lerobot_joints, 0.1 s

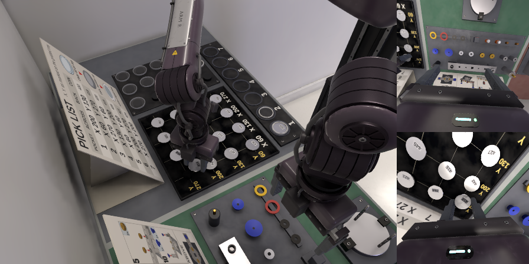R joints 61 6 -95 59 -68 -21 104, 471 -1 48, 0 0 -100, -59 81 0, 39. L joints 102 62 -117 114 -73 -2 140, 417 287 236, 0 0 -100, 0 100 0, 110. Torso joints 944. Base. Camera 658 395 742, -28 -55 -79, -88 47 -2
{"right_j1.pos": 60.9, "right_j2.pos": 5.9, "right_j3.pos": -94.6, "right_j4.pos": 59.1, "right_j5.pos": -67.6, "right_j6.pos": -21.0, "right_j7.pos": 104.2, "right_grip.pos": 35, "left_j1.pos": 101.6, "left_j2.pos": 62.4, "left_j3.pos": -116.7, "left_j4.pos": 113.5, "left_j5.pos": -72.7, "left_j6.pos": -1.6, "left_j7.pos": 139.7, "left_grip.pos": 100, "t1.pos": 943.8, "forward.pos": 0.0, "left.pos": 0.0, "turn_left.pos": 0.0}

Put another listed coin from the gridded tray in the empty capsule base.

{"right_j1.pos": 60.4, "right_j2.pos": 12.5, "right_j3.pos": -95.7, "right_j4.pos": 73.5, "right_j5.pos": -69.1, "right_j6.pos": -24.1, "right_j7.pos": 110.5, "right_grip.pos": 30, "left_j1.pos": 101.6, "left_j2.pos": 62.4, "left_j3.pos": -116.8, "left_j4.pos": 113.5, "left_j5.pos": -72.6, "left_j6.pos": -1.7, "left_j7.pos": 139.7, "left_grip.pos": 100, "t1.pos": 944.5, "forward.pos": -0.1, "left.pos": -0.2, "turn_left.pos": 0.0}
